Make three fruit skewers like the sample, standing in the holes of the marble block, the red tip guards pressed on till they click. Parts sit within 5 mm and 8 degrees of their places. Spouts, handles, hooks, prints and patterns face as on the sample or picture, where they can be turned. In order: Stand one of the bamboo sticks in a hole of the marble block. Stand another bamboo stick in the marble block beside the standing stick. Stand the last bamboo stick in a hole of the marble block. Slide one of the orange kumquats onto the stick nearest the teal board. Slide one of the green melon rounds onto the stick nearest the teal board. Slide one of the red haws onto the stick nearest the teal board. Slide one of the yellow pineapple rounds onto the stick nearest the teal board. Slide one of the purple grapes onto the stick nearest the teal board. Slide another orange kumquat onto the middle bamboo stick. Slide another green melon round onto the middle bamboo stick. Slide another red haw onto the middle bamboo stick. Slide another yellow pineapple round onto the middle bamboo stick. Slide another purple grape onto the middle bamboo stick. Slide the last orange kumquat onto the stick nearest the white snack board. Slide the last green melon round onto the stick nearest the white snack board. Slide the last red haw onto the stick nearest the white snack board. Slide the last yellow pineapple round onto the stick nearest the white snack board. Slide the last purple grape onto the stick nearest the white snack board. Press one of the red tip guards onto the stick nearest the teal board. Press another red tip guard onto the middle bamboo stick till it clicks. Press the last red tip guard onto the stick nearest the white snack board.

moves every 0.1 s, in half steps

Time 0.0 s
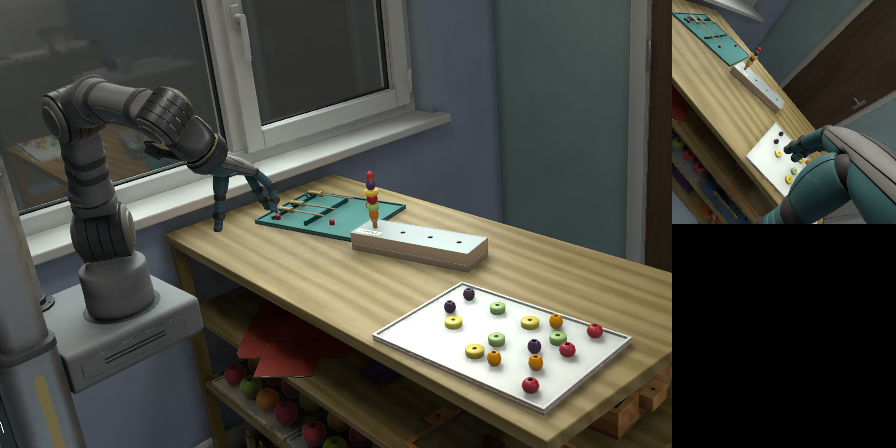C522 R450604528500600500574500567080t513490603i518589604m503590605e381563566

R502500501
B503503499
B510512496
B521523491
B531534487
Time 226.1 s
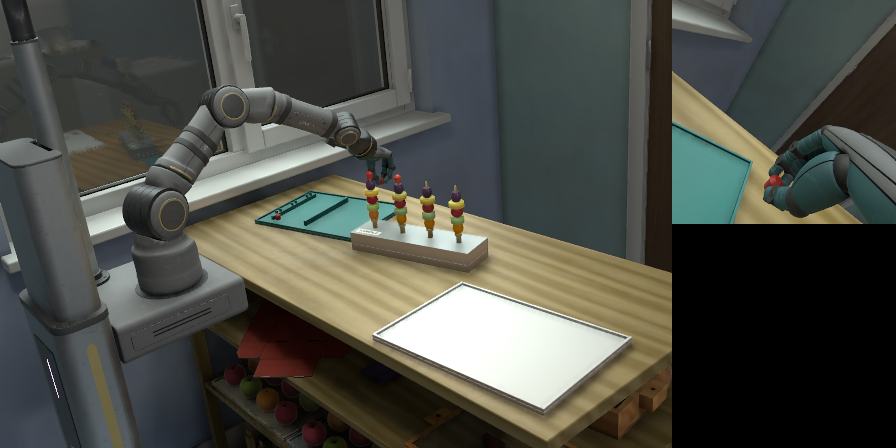C522 R510656710498598520581489558006t513530604i520550605m505548605e430585645

R541430386500516500500
R541430386500516500500
R542432384500516500500
R542434384499516502500
R543438382499516502500
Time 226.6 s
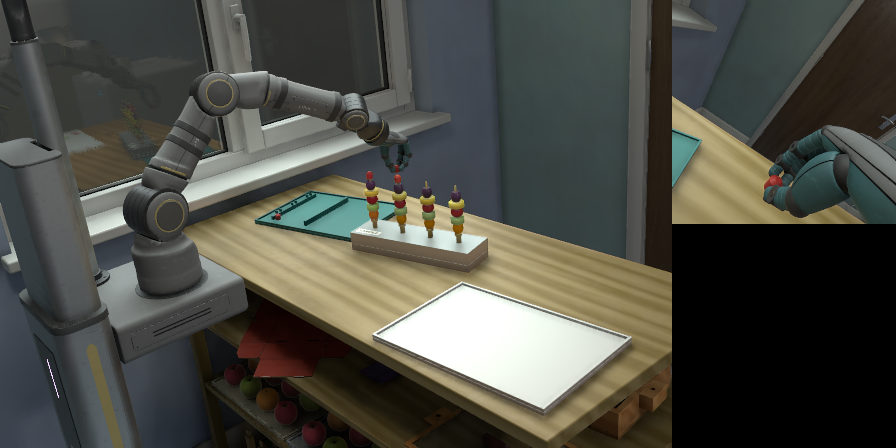C522 R520642685501598521587489548006t513530604i520550605m505548605e428576634

R544444380500516500500
R546452377500516500500e504488468
R544470380500514500500
R541488390497514501500
R534506411498512499500t500514495i499491497m500495497
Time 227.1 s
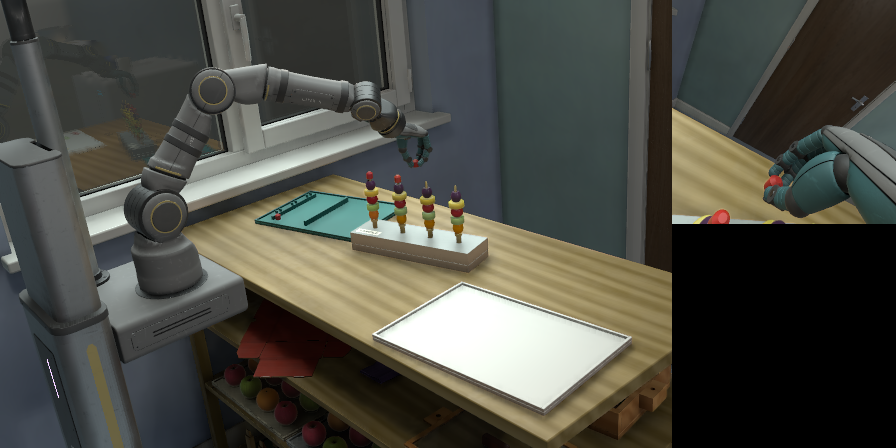C522 R528633663503598520592489539006t513530604i520550605m505548605e429573627

R524514438
R512514466500504500500
hold
hold
hold
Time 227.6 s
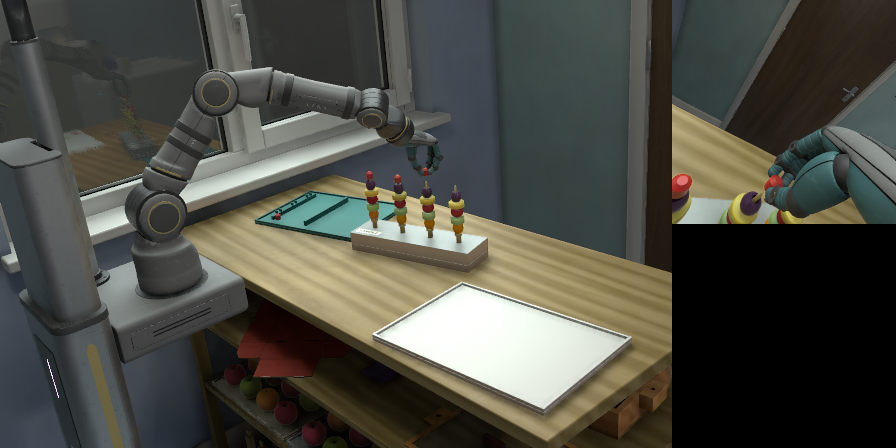C522 R532635652504598520593490534006t511530604i520550605m505549605e431574624

hold
hold
Rt503513495
R499500502
hold
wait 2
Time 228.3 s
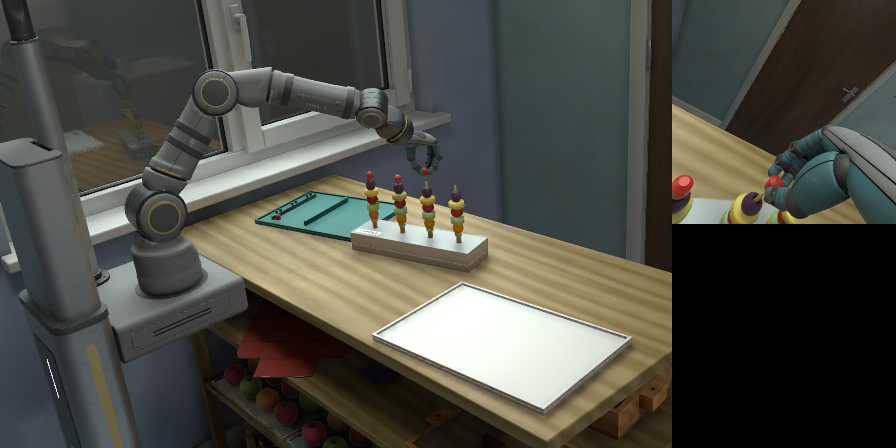C522 R532635652504598520593490534006t512530604i520550605m505548605e431574624

hold
R503512499507500499500
R503522499513500498500
R502526497513500498500
R501520498
R500516500
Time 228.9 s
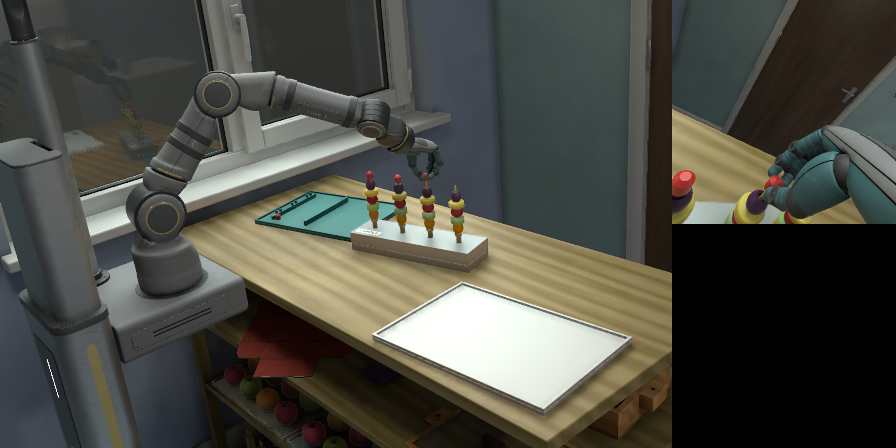C522 R532639652505597526593487533006t512530604i520550605m505548605e432574622

R499514502
R500514500
R499512497
R501514498
R500514500
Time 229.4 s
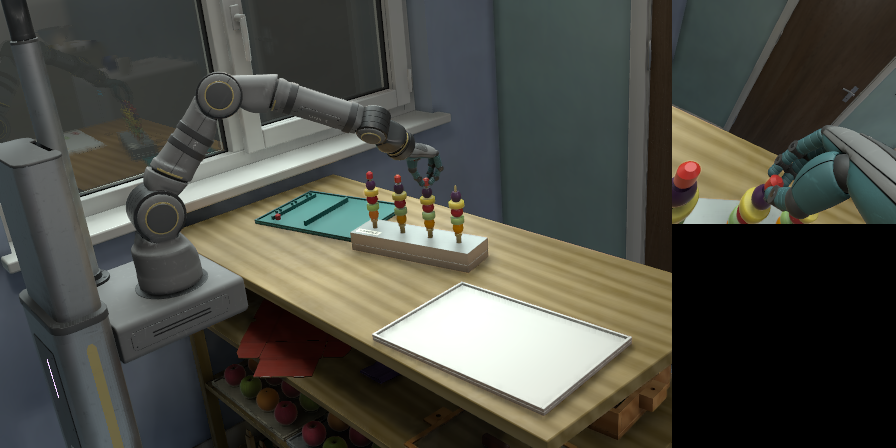C522 R532641652505596526593486533006t512530604i520550605m505548605e433575622

hold
hold
hold
R499504502
R499498502
R499494502
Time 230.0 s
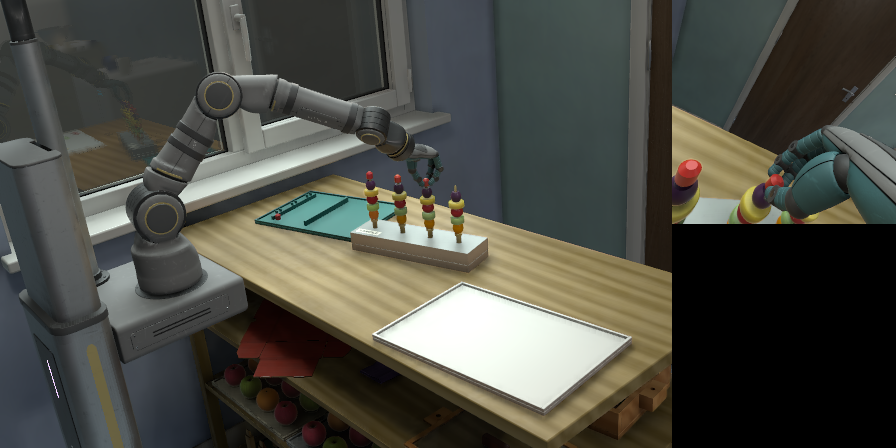C522 R532641652505597526593486533006t512530604i521550605m505549604e433575622

R499492502500500500500
hold
hold
Ri498490497m500495499
hold
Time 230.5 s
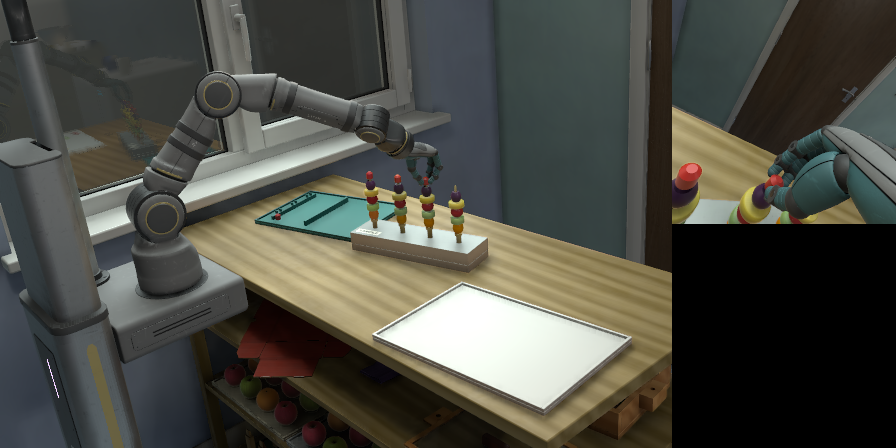C522 R532641652505596526593486533006t512530604i521549606m505549605e433574622

hold
R500504500
R501510498
R501512498
hold
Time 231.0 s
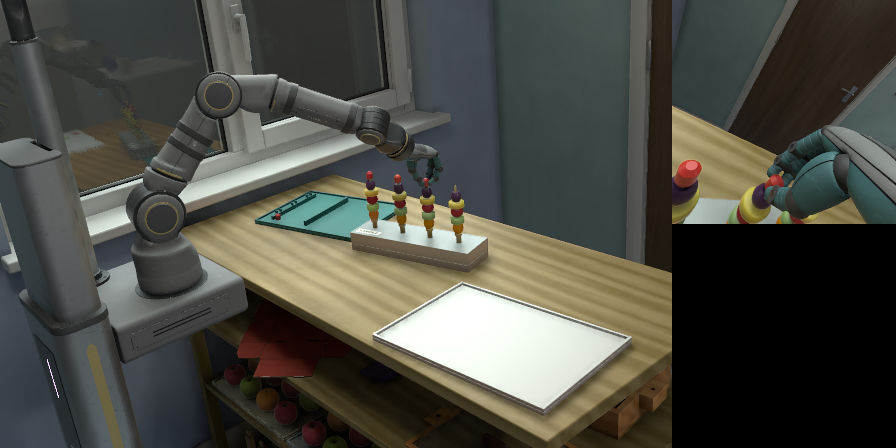C522 R532641652505596526593486533006t512530604i521549606m505549605e433574622

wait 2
R500504500t501506498i498495498m500497499
R500502500t500499500i500499500m500499500
Ri500501500m500501500
R499500502t500499500i500502500m500502500
Rt500499500i500502500m500503500
R501494503t500498500i500503500m500503500
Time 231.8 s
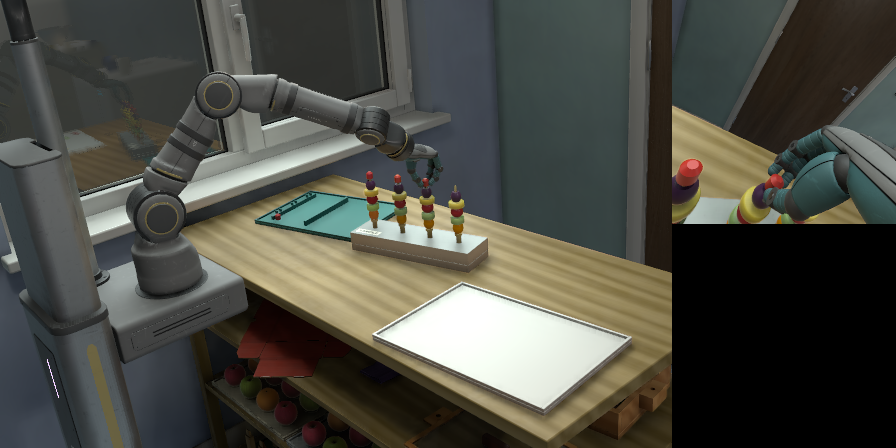C522 R532642652505596526593486533010t512528604i521552606m505550605e433574622

R502482501t500491500i500509499m500509500
R499466502t500489500i499511499m500511500
R489452512i499508500
R474446526
R454450552497498501500
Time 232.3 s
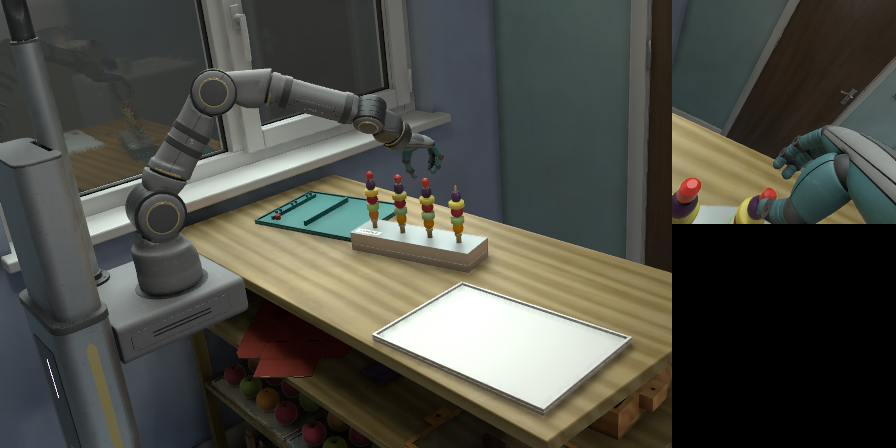C522 R530635654505596526593486533032t512517604i520562606m505562605e430572622

R438460573496496503500
R425476593495494502500
R420492602495492502500
R415510606495492502500
R416524604495492502500
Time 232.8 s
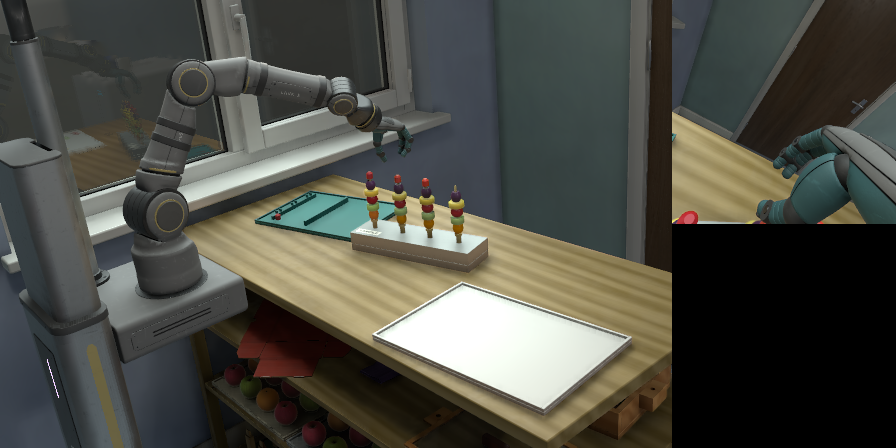C522 R515630672503597523592488538033t512517604i520562606m505562605e419567626

R414534603494492503500
R412540600494492503500
R411546597494492503500e461504540
R409548593495492502500
R407552588493492501500
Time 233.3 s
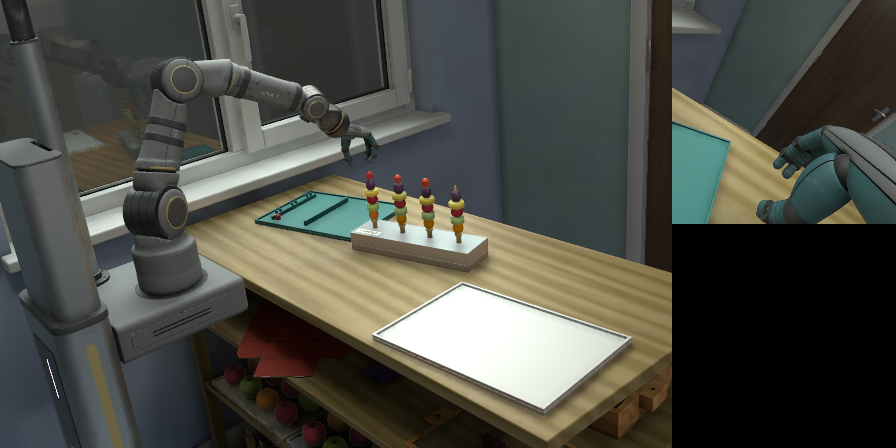C522 R496639694501598518590491543033t512517604i520562606m505562605e410567633

R405552584493492501500
R405554580495492502500
R401556578495492502500
R401556575495492502500
R397556573495492502500
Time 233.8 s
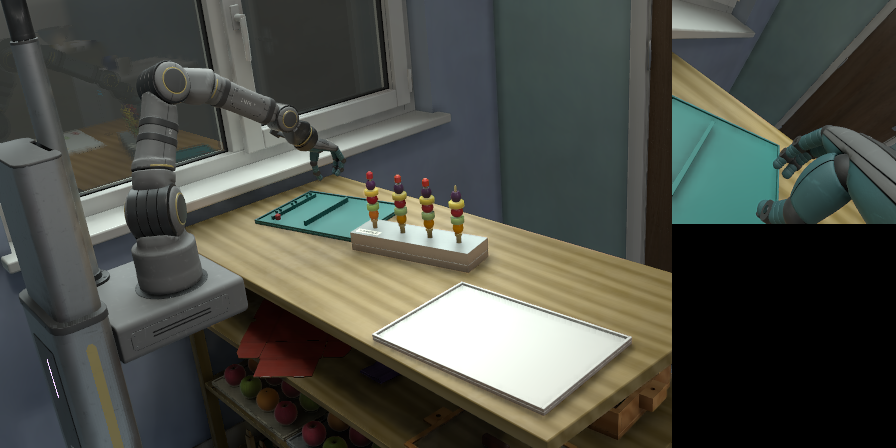C522 R474651711499599514587494549033t512517604i520562606m505562605e401571643

R396556570495492502500
R396556567494492503500
R396558567494492503500
R398558567494492503500
R405560563495492502500
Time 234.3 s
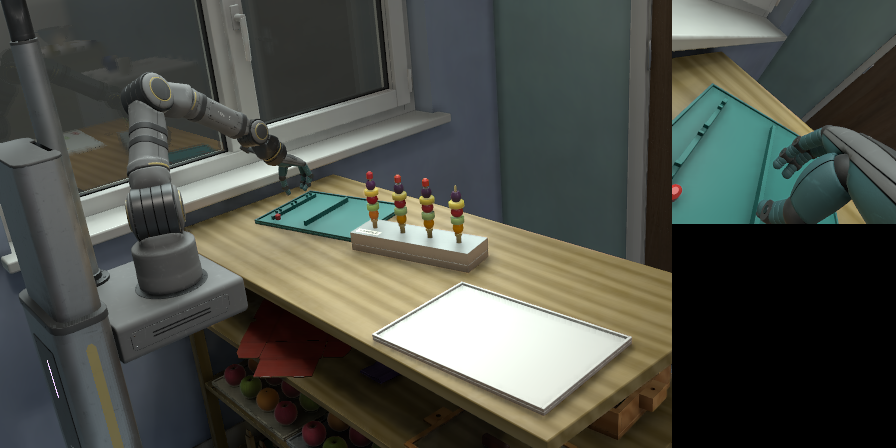C522 R452663726497600509584498554033t512517604i520562606m505562605e389578653

R418560557
R440558542497496501500
R462550527497496501500
R483532514
hold
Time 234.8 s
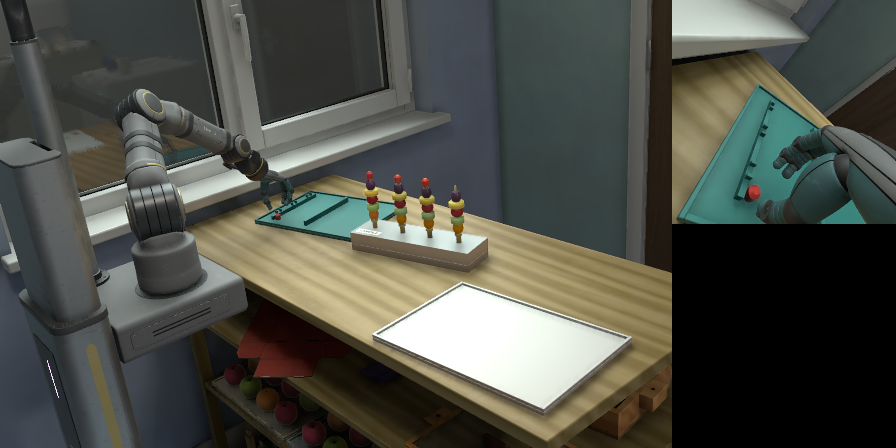C522 R439675734496600506582500557033t512517604i520562606m505562605e382587659

hold
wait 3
R502498497
hold
hold
hold
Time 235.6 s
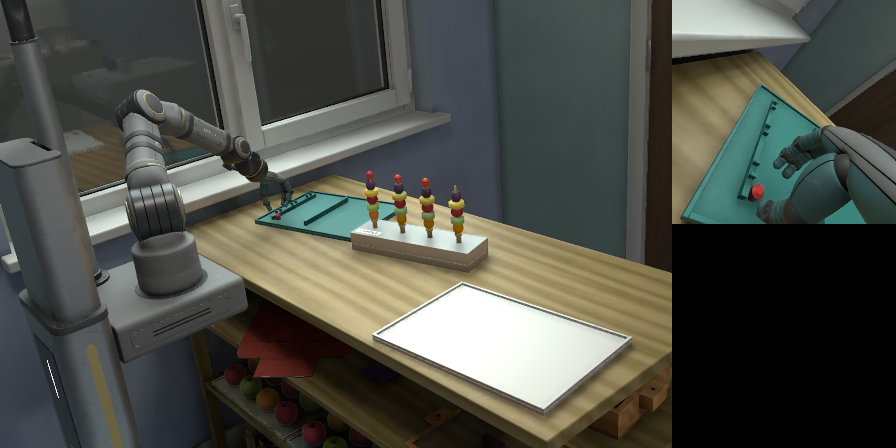C522 R439675734496600506582500557033t512517604i520562606m505562605e382587659

R501516498t501502501i500496500m500497500
R501532498t501505501i500494500m500495500
R501542498i500494500m500495500
R502534501t500506500i500494500m500495500
R500522500t500506500i500494500m500495500
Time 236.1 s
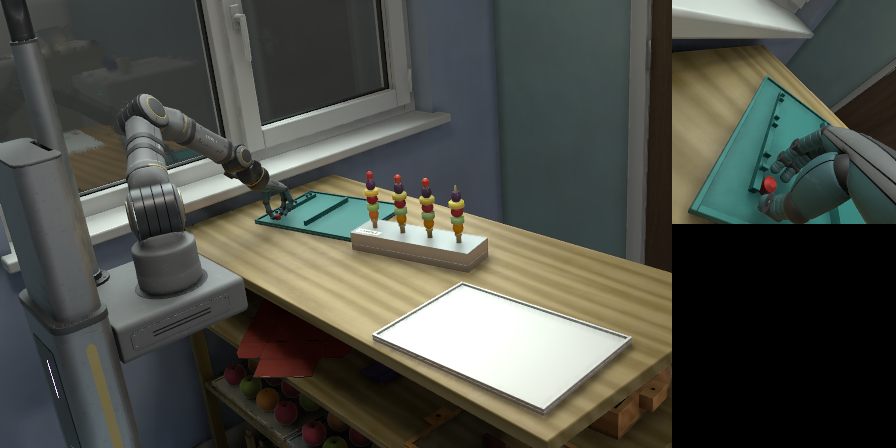C522 R438681734496600506582500557022t513521605i520556606m505557605e383590661

R500512500t500506500i500494500m500495500
Rt500506500i500493500m500495500
Rt500506500i500493500m500495500
Rt500501499i500498499m500495499
Rm500494500
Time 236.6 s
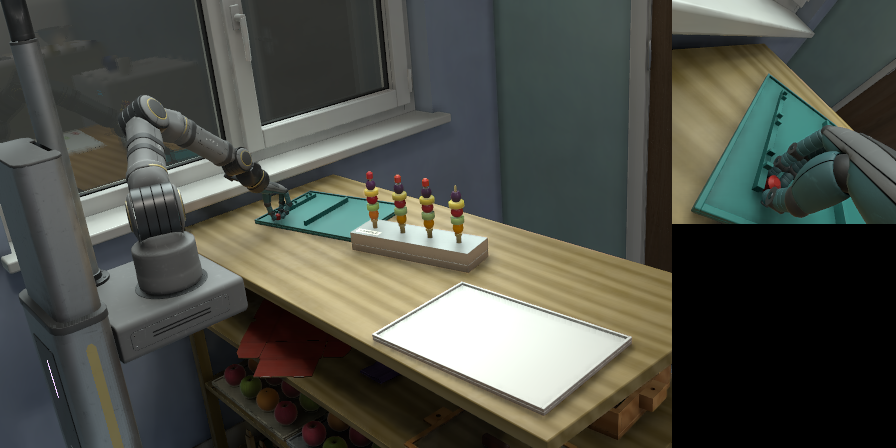C522 R438682734496600506582500557010t513527605i521549606m505549605e383591662

R503500499
Rm500495500
Rt500502500m500499500
R501496498t501508498i499496499m500498498
R501482498t501513496i498494498m500497497
